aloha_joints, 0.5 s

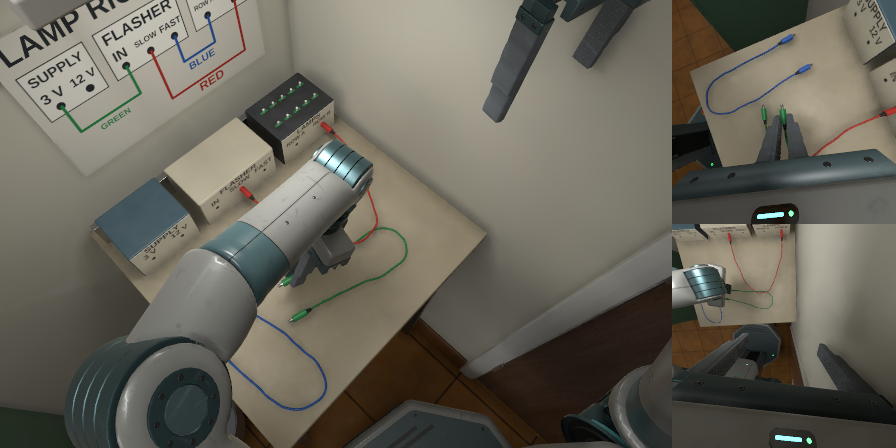R joints 168 -18 143 66 -157 -113 -26, 458 -249 440, 0 0 -100, 0 -100 0, 128. L joints 134 4 -122 93 128 -86 156, 546 44 72, 1 34 -94, 100 -3 -1, 10. Torso joints 444. Base. Camera 285 141 813, 37 -25 -90, -56 -83 1
[2.335, 0.067, -2.134, 1.623, 2.239, -1.494, 2.726, 0.08, 2.933, -0.306, 2.490, 1.149, -2.740, -1.975, -0.458, 1.00, 0.444, 0.000, 0.000, 0.000]

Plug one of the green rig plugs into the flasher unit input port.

[2.263, 0.196, -2.058, 1.625, 1.928, -1.413, 1.996, 0.00, 2.932, -0.304, 2.489, 1.146, -2.740, -1.976, -0.457, 1.00, 0.443, 0.000, 0.000, 0.000]
